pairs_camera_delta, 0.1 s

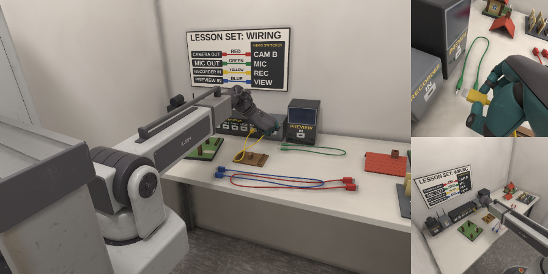R 260 -18 1200, 22 64 74, 89 19 -42, 0, tips 18 34 105, 19 59 103, 7 32 70, -8 29 64, -17 31 56. Base. Camera 596, -8 -90 -43

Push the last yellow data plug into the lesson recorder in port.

position x=+0 y=+2 z=+1 rotation rx=-0.1 ry=+0.0 rz=+0.0 thumb thumb_x=+0 thumb_y=+8 thumb_z=-5 index index_x=+1 index_y=-8 index_z=-4 middle middle_x=+0 middle_y=+0 middle_z=+0 ring ring_x=-1 ring_y=+0 ring_z=-1 little little_x=+1 little_y=+0 little_z=+1
